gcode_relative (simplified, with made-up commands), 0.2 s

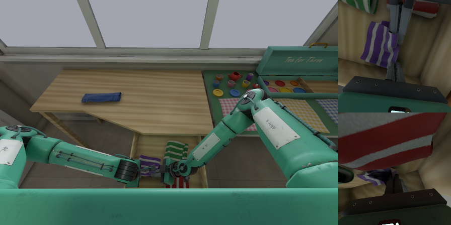R 308 79 646, 1 78 -63, -99 9 9, 3. L 302 155 655, 15 -4 -99, -99 1 -15, 4. Base. Head 0 52. Camera 129 1 1401, 61 0 -79, 0 -100 0

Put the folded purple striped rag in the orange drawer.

T1 G91 G1 X0.0 Y0.0 Z0.0 A0.0 B0.0 C0.0 S1.4
T2 G91 G1 X-0.4 Y-0.1 Z-0.5 A0.0 B0.0 C0.0 S0.0
